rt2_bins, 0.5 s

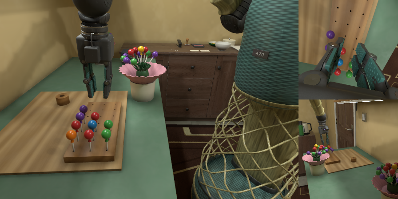R 787 -99 157, 1 -8 -100, -86 50 -5, 29. Camera 917 392 380, -46 -76 -46, -86 51 2

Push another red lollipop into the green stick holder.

0 144 141 102 143 113 139 189
